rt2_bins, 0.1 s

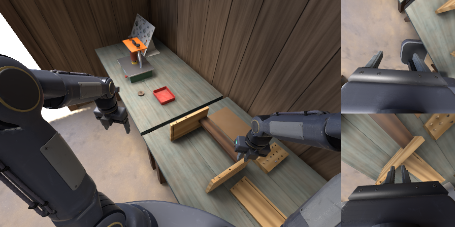R 400 -215 213, -1 0 -100, 0 -100 0, 17. L 392 321 281, -1 1 -100, 0 -100 -1, 86. Base. Head 12 49. Camera 48 16 841, 64 13 -76, 21 -98 0

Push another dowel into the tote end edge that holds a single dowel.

0 140 113 126 128 128 128 214 128 128 128 128 128 128 56 128 128 128 128 128
